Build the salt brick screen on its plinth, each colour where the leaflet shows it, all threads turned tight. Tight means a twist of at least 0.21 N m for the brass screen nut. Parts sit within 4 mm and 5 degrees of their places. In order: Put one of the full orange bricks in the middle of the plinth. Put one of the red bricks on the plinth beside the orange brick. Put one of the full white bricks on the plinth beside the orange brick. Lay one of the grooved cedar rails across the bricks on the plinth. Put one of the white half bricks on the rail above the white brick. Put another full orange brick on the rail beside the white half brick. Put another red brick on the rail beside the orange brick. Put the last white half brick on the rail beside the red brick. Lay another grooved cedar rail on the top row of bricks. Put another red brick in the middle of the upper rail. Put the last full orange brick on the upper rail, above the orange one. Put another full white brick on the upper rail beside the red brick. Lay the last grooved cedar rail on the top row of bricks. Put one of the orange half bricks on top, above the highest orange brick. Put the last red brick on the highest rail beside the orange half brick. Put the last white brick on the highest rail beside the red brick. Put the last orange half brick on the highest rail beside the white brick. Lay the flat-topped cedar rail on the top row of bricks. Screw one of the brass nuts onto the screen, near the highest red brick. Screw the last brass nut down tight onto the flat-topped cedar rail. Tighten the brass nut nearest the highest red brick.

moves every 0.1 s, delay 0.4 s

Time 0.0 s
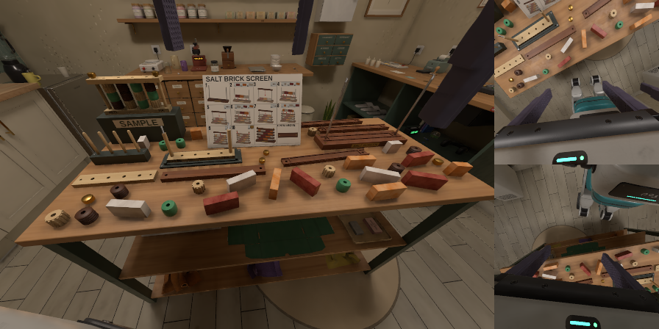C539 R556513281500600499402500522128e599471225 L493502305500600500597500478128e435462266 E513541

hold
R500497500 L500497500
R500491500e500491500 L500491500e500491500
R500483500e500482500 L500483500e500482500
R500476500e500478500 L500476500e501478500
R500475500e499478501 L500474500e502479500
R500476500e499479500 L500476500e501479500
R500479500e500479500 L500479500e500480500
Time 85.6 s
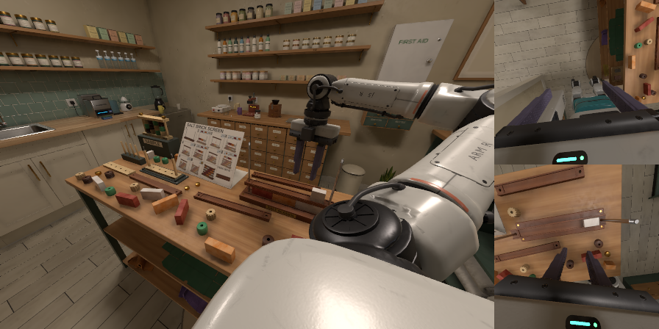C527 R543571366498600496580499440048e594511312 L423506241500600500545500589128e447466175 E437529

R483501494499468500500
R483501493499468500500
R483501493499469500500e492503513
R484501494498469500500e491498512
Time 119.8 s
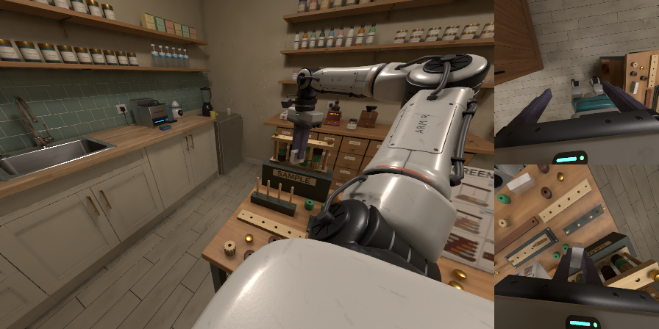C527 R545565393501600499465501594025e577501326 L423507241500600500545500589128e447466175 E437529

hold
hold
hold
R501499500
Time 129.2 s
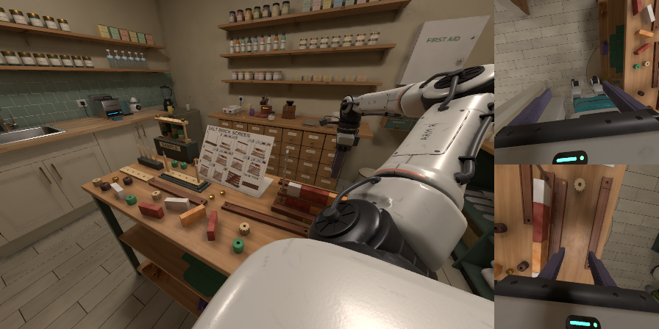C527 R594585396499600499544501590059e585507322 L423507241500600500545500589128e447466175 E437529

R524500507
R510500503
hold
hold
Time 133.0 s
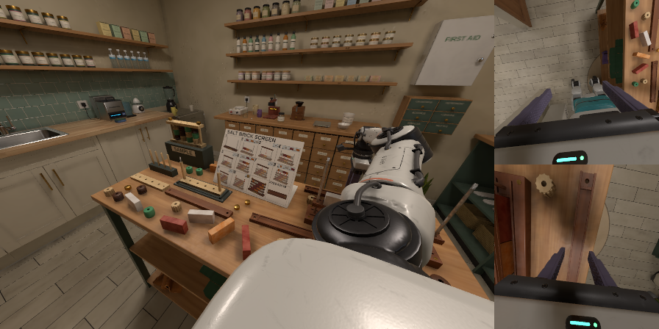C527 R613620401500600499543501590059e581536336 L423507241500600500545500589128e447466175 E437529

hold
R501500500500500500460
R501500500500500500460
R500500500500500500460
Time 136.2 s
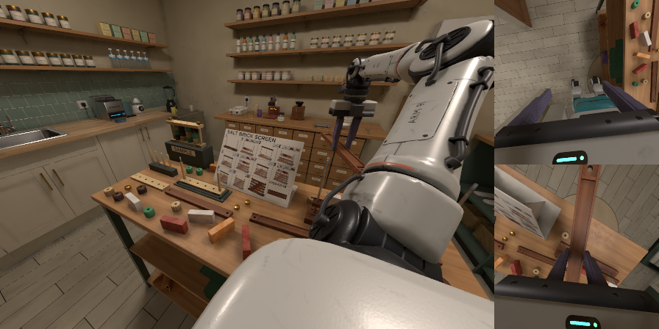C527 R583555394499600498598500478037e572490321 L423507241500600500545500589128e447466175 E437529

hold
hold
hold
hold
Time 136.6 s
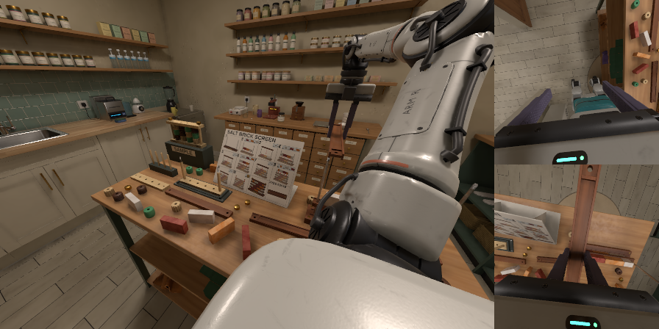C527 R577546393498600498590501455037e569486320 L423507241500600500545500589128e447466175 E437529

B497500500
B488500500
B476500500
B464500500
B453500500
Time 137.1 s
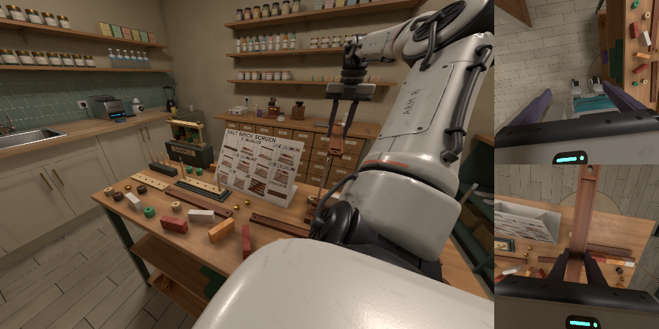C527 R577546393498600498590501456037e569486320 L423507241500600500545500589128e447466175 E437529

B445500500
B440500500
B437500499
B437500499
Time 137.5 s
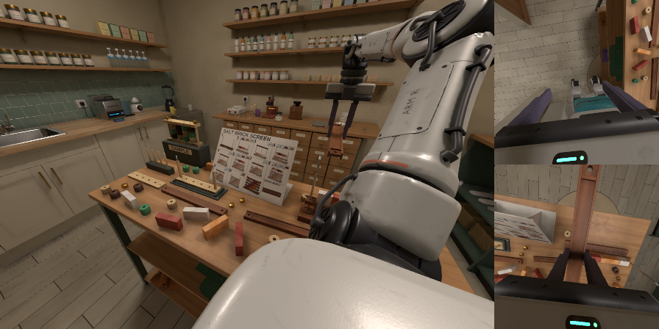C527 R577546393499600498590500456037e572486318 L423507241500600500545500589128e449466174 E437529

B439500500
B444500500
B451500500
B461500500
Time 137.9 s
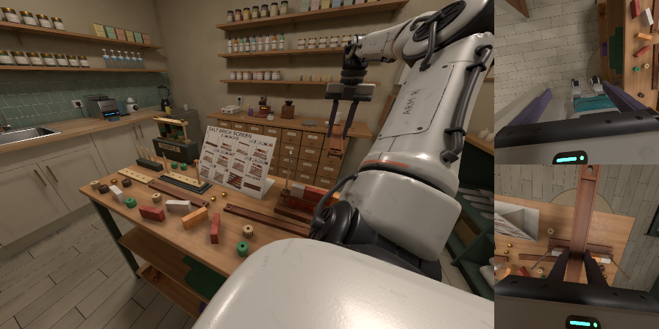C527 R577546393498600498590501456037e569486320 L423507241500600500545500589128e446466175 E437529

B472500500
B484500500
hold
hold
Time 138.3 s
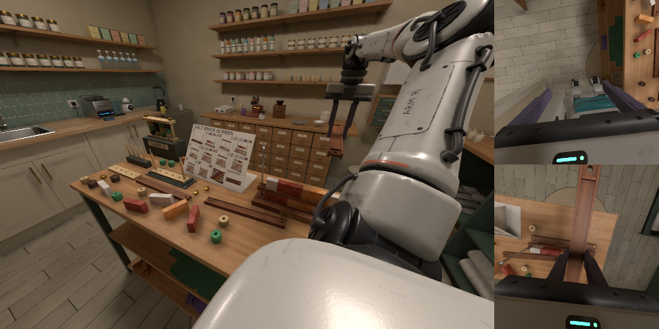C527 R577546393498600498590501456037e570487319 L423506241500600500545500589128e448466174 E437529

hold
hold
hold
hold
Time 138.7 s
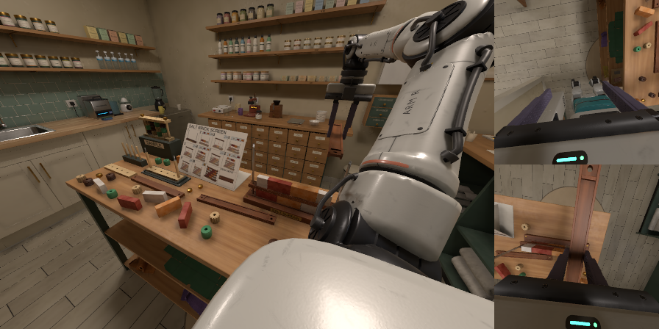C527 R577546393498600498590501456037e568486320 L423506241500600500545500589128e446466175 E437529

R500500500
hold
hold
R494501499500507500500
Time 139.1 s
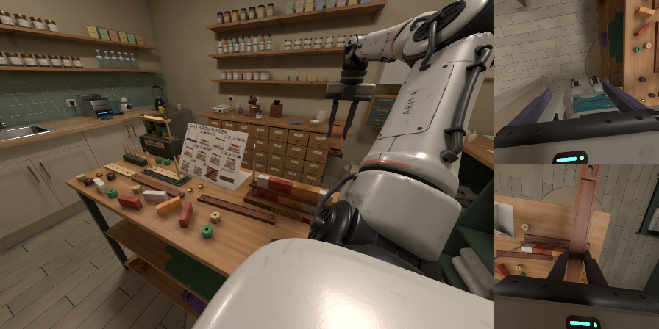C527 R577546393498600498590501456037e569486320 L423507241500600500545500589128e446466175 E437529

R488502497500515500500
R483502496500521500500
R480502495500526500500
R478504495500529501500e492490493
R477504495500529501500e501496493
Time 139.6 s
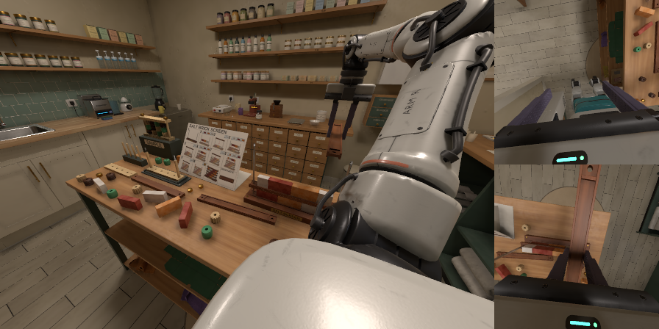C527 R576547393498600498586501449037e568485319 L423507241500600500545500589128e446466175 E437529

R476503495499530501500e507500494
R477503494500530500500e509502495
R477504494500530500500e510504495
R477504495500530501500e510505497
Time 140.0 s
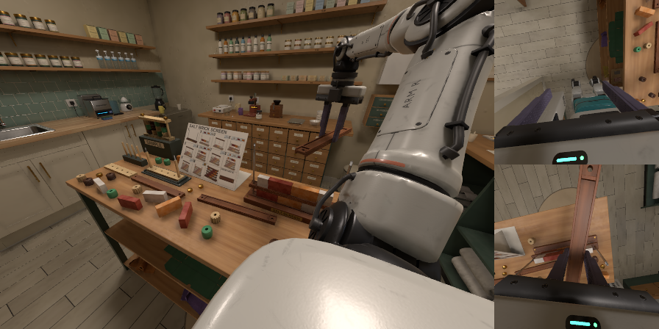C527 R567548390498600499560500420037e565481316 L423507241500600500545500589128e447466175 E437529

R477504495500530501500e510506500
R477504495500530501500e509507501
R478503495499529501500e507506501
R479503495499527501500e505505502
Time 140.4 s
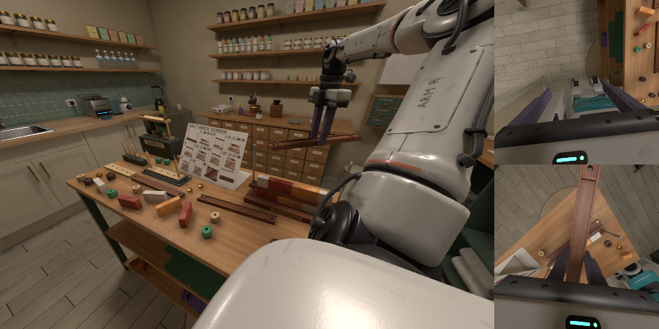C527 R556550388497600500513500401037e569482313 L423507241500600500545500589128e447466175 E437529

R483503496500523500500e504505502
R487502497500517500500e503505502
R493501498500509501500e502503501
R498500500500503501500e501501501
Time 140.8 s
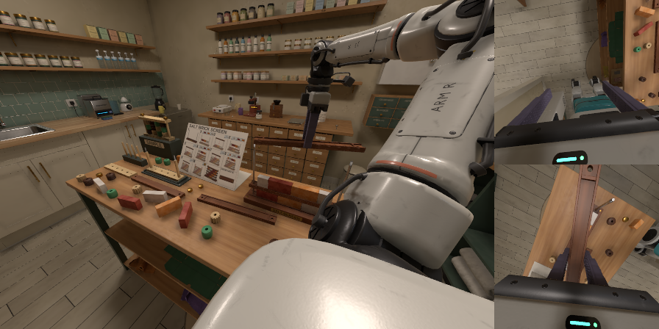C527 R547551386497600501475500403037e572485314 L423507241500600500545500589128e447466175 E437529

R500500500e500500501
hold
hold
hold
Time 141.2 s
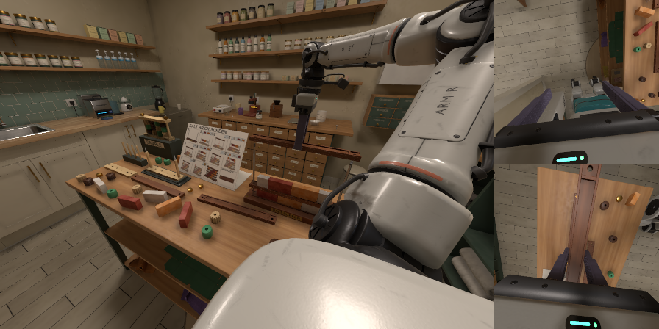C527 R542552385497600501455500411037e573486314 L423506241500600500545500589128e447466175 E437529

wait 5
R500504500e503503502
R499507500e506507503
R499508500500500499500e506508504
R500505500e505507503
R500504500
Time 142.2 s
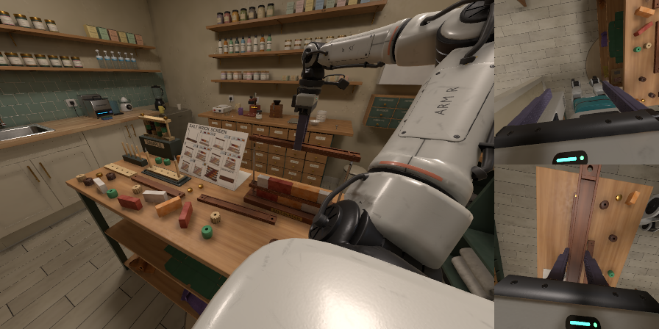C527 R542553385497600501455500411037e574486315 L423507241500600500545500589128e447466175 E437529

R500504499
R500503500
R501501501
R501501501
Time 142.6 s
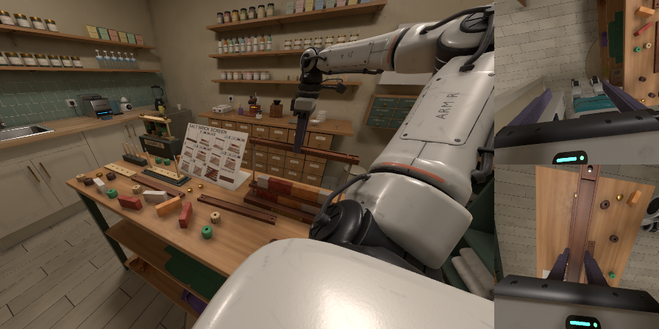C527 R542555385498600501455500411037e576489316 L423507241500600500545500589128e447466175 E437529

R500502500499500499500
R500503500
R500503500499500499500
hold
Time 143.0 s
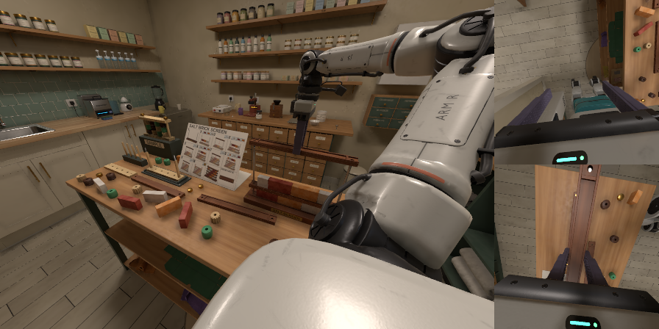C527 R542557385498600501455500411037e576489316 L423507241500600500545500589128e447466175 E437529

R500500500
hold
hold
hold
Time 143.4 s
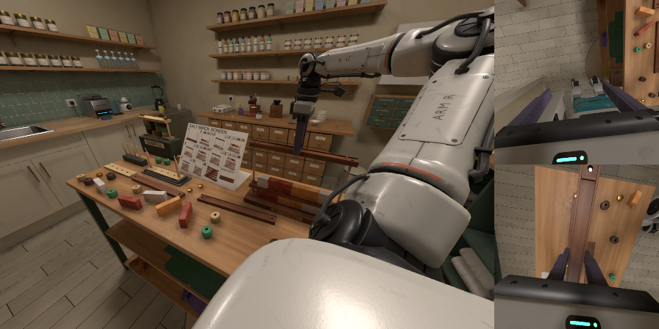C527 R542558385499600500455499411037e575489317 L423507241500600500545500589128e447466175 E437529

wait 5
R500506500
R500514500
R500523500
R500530500
R500538500
R500542500
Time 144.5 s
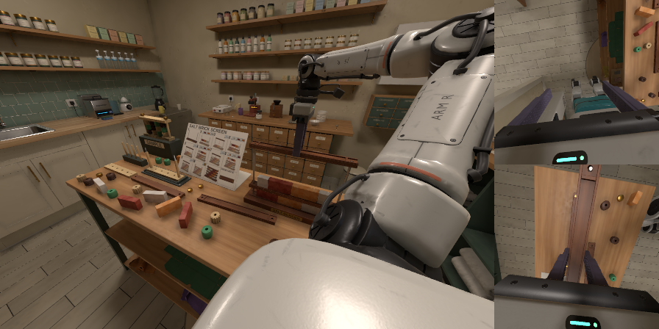C527 R542561385499600500455500411037e575490317 L423507241500600500545500589128e447466175 E437529

R500542500e504512508
R500539500e503512509
R500531500
R500521500
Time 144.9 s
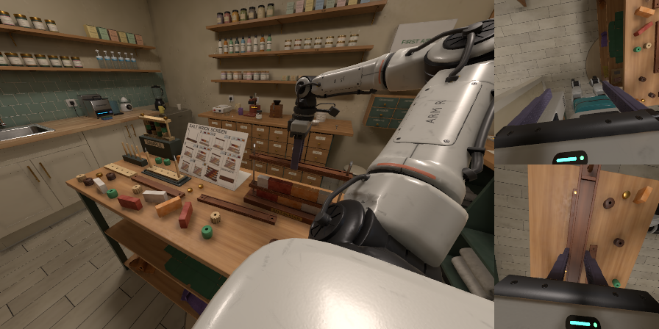C527 R542576385499600500455499411037e577493320 L423507241500600500545500589128e447466175 E437529

R500514500
R500510500
hold
R500502500
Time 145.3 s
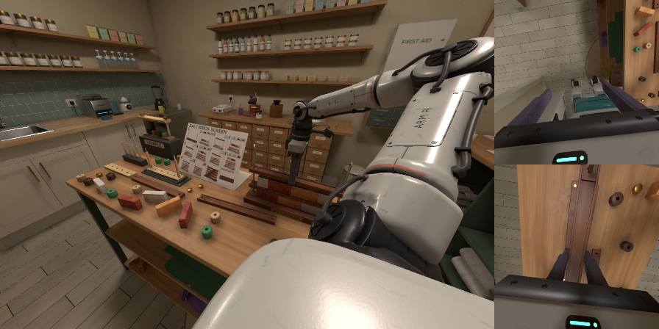C527 R542590385499600500455499411037e577497323 L423507241500600500545500589128e447466175 E437529

hold
hold
R500502500501500500510
hold
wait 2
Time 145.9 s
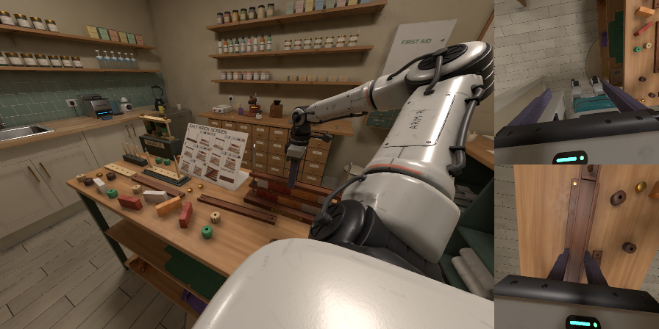C527 R542593385500600500455500411037e577498324 L423507241500600500545500589128e447466175 E437529

hold
hold
R500492500
R500481500
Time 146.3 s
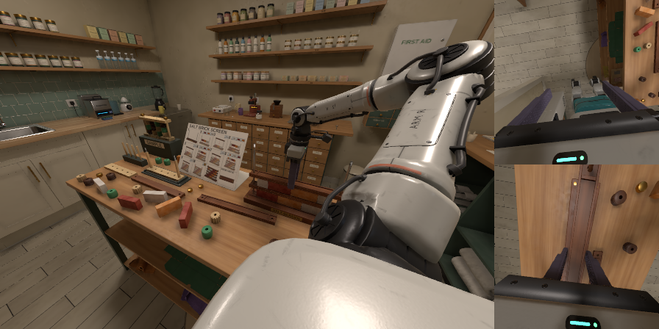C527 R542593385500600500455500411047e577498324 L423507241500600500545500589128e447466175 E437529

R498472497500497500500
R493468492500490500500
R488476485499482500500e506497490
R483490480499474500500e508503493
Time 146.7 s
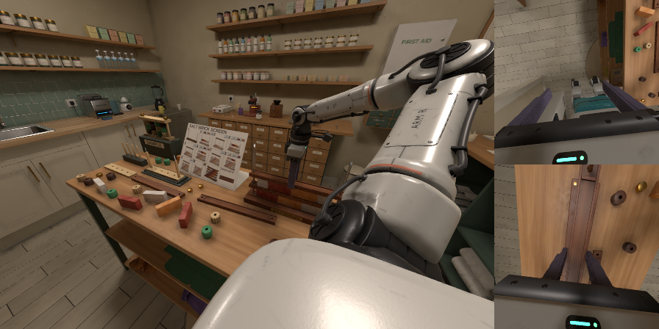C527 R542589385500600500455500411047e577497322 L423507241500600500545500589128e447466175 E437529

R481500477500470500500
R480503476500469500500
R479503476500470500500
R480503476499470500500
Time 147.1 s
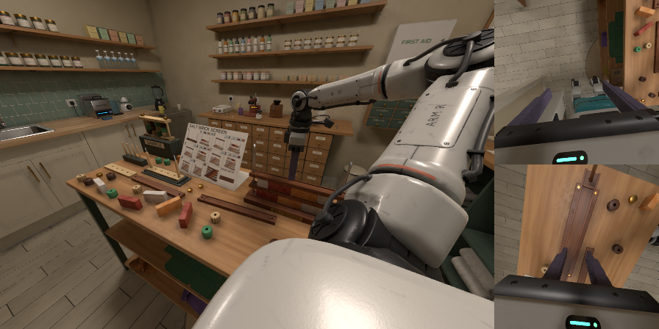C527 R537580379500600500479500402047e579495319 L423507241500600500545500589128e447466175 E437529

R480503476499469500500
R480503476499469500500e505509503
R480503476500470500500e505510505
R479502476500470501500
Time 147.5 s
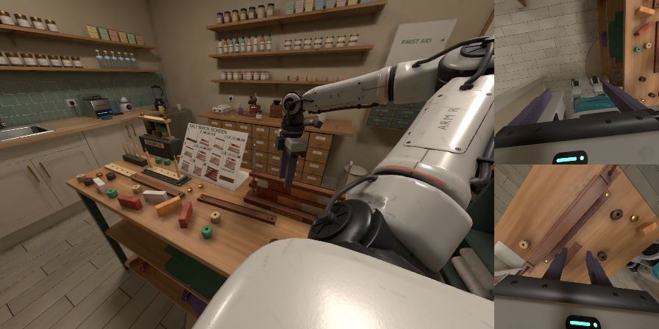C527 R528581367500600500531500405047e581496317 L423506241500600500545500589128e447466175 E437529

R480502476499469501500
R480503475499469500500
R480503476500470500500
R480503476500470500500
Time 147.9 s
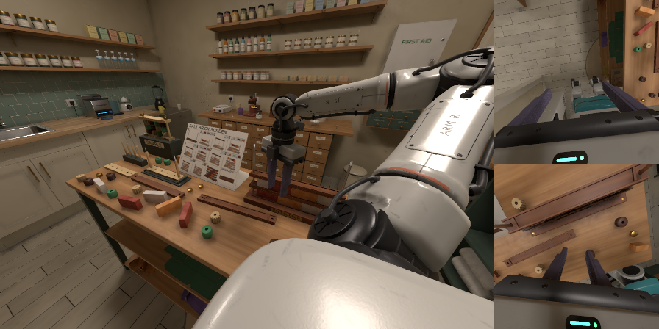C527 R520582358500600500567500425047e583500319 L423507241500600500545500589128e447466175 E437529

R480503476500470500500
R481503477499471500500
R483502480499475500500
R487501484500480500500
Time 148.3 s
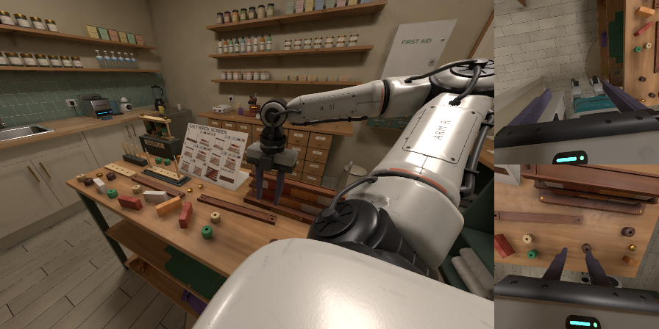C527 R510583346500600500595500469047e582504324 L423507241500600500545500589128e447466175 E437529

R491501489500487501500e496510509
hold
R500500499499499500500
hold
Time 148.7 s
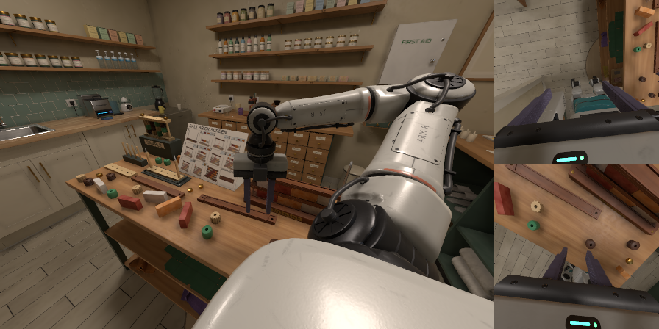C527 R504584338500600500600500502047e578508330 L423507241500600500545500589128e447466175 E437529

hold
hold
R499500501
hold
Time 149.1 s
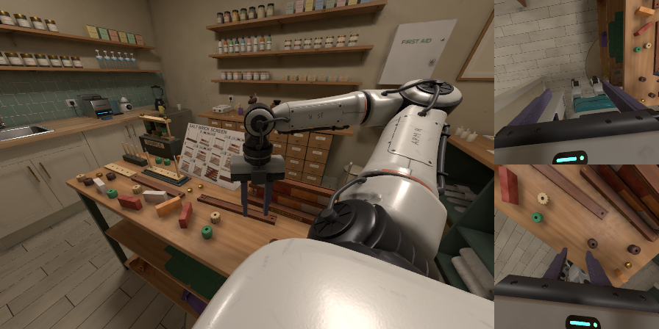C527 R503584337500600499600500507047e578510331 L423507241500600500545500589128e447466175 E437529

R499501500
hold
R500500500
hold
B501500500
B506500500
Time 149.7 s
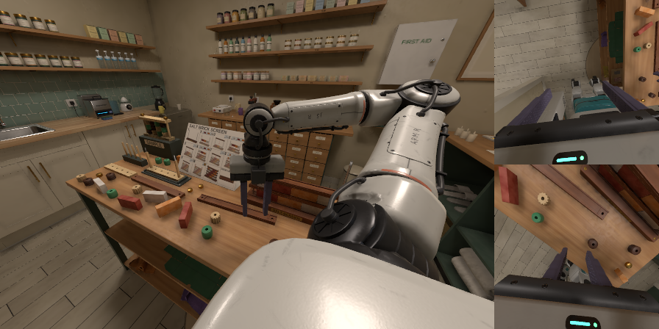C527 R503584337500600499600500507047e577510332 L423507241500600500545500589128e447466175 E437529

B516500500
B528500500
B540500501
B549500501
B556500501
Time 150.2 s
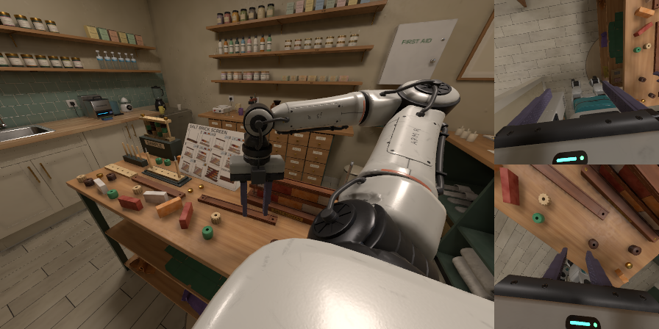C527 R503584337500600499600500507047e578510331 L423506241500600500545500589128e447467175 E437529

B561500500
B564500500
B564500501
B563500501
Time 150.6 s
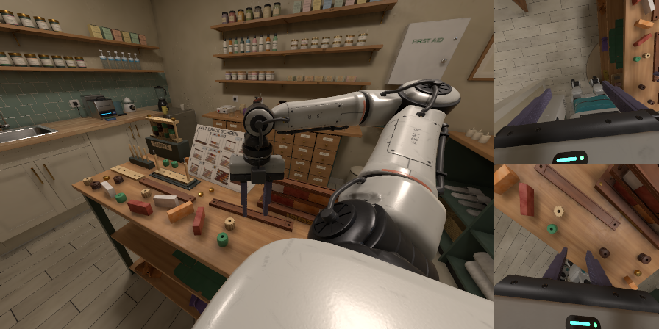C527 R503584337500600499600500507047e577510332 L423507241500600500545500589128e446466175 E437529

B560500501
B554500501
B546500500
B537500500
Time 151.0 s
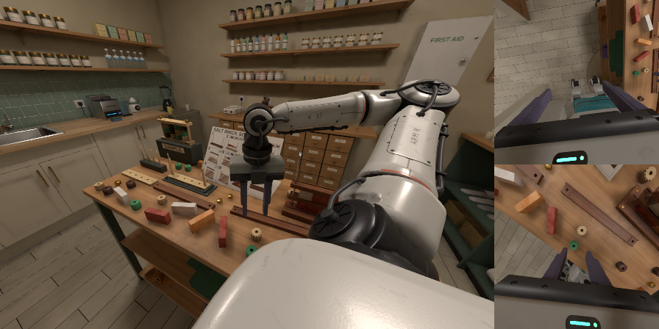C527 R503584337500600499600500507047e581510330 L423507241500600500545500589128e450466173 E437529

B527500500
B515500500
hold
hold
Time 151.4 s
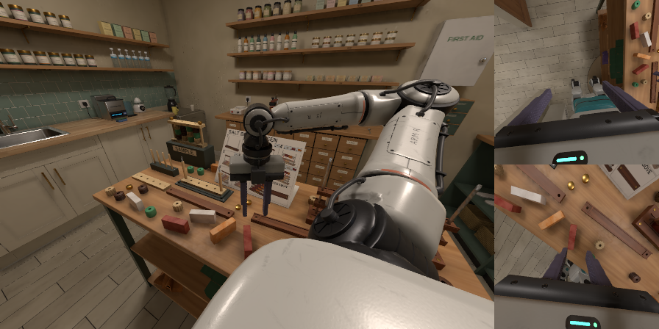C527 R503584337500600499600500507047e578510332 L423507241500600500545500589128e447466175 E437529

hold
hold
hold
hold
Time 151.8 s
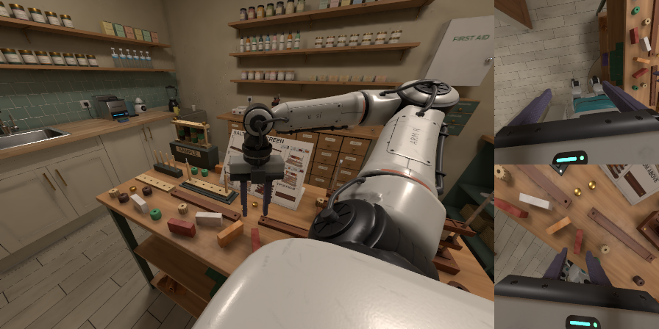C527 R503584337500600499600500507047e577510332 L423507241500600500545500589128e446467175 E437529

hold
R502510500
R503522500
R503531500
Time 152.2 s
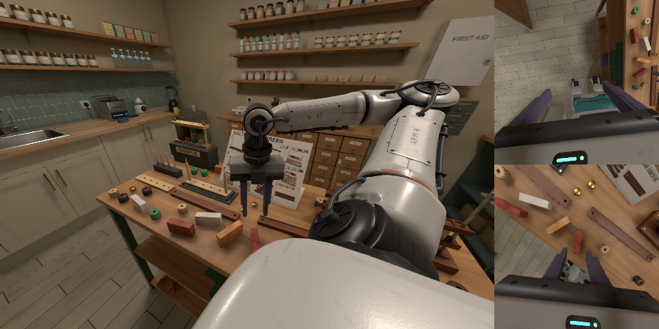C527 R503584337500600499600500507047e578510332 L423507241500600500545500589128e447466175 E437529

R502536500
R501533500
R500525500
R500514500
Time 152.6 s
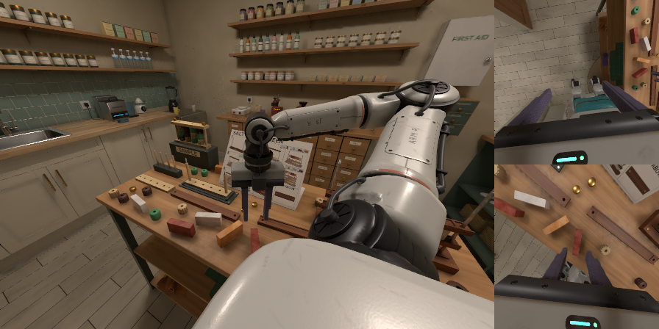C527 R504593337500600499600500507047e577510332 L423507241500600500545500589128e447466175 E437529

hold
R500500500
hold
R500502500
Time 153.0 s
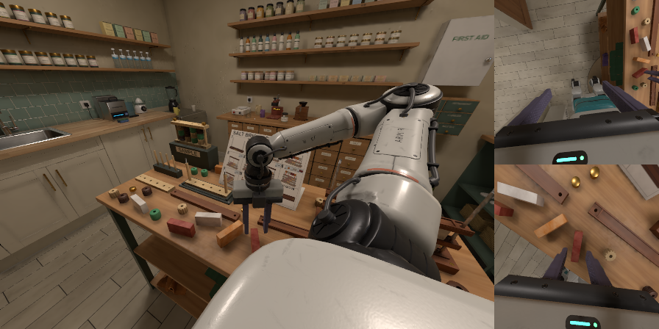C527 R504604337500600499600500507047e575512335 L423507241500600500545500589128e447466175 E437529

R500511500500501500500
R500521500
R500529500
R500532500
R500527500
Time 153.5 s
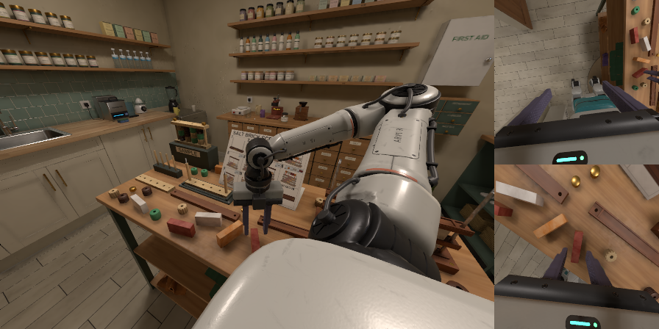C527 R504605337500600499600500506047e575512335 L423507241500600500545500589128e447466175 E437529

R500519500
R500510500
hold
hold
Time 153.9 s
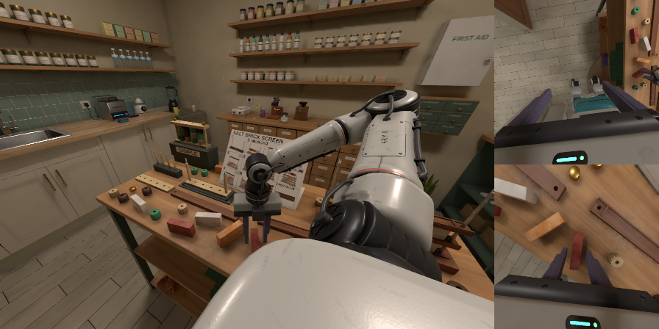C527 R504617337500600499600500506047e571517340 L423507241500600500545500589128e447466175 E437529

R500500500500500500460
R500500500500500500460
R500500500500500500460
hold
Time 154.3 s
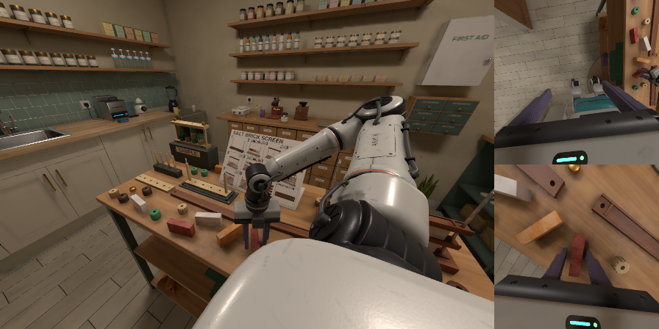C527 R504621337500600499600500505047e570518341 L423507241500600500545500589128e447466175 E437529

R500500500500500500468
hold
hold
hold
hold
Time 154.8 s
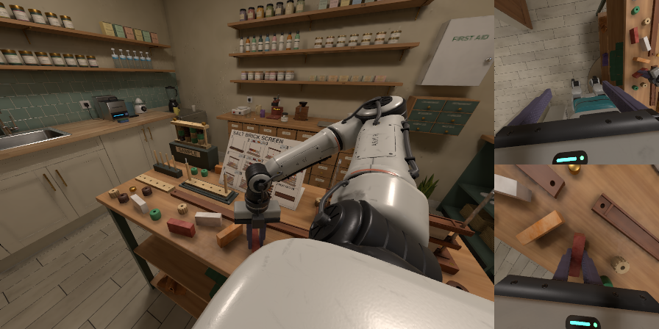C527 R504621337500600499600500506025e570518341 L423507241500600500545500589128e447466175 E437529

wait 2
R500488500
R500475500
R500462500
R502455501500499500500
R509454507500494500500e518484477
R518457513500490500500e522485472
R525461518500487500500
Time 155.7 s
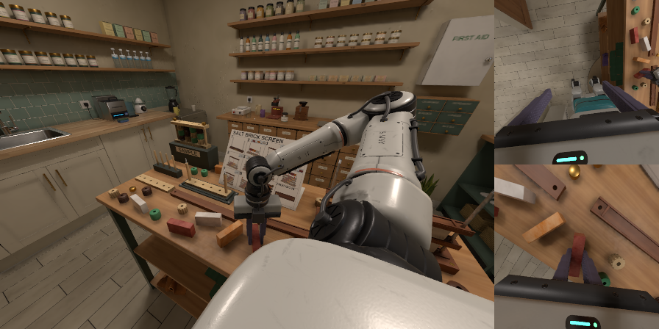C527 R504612337500600499600500505025e573513337 L423507241500600500545500589128e447466175 E437529

R529464521500485500500
R531465521500483499500
R530465521500483499500
R529466521500484499500
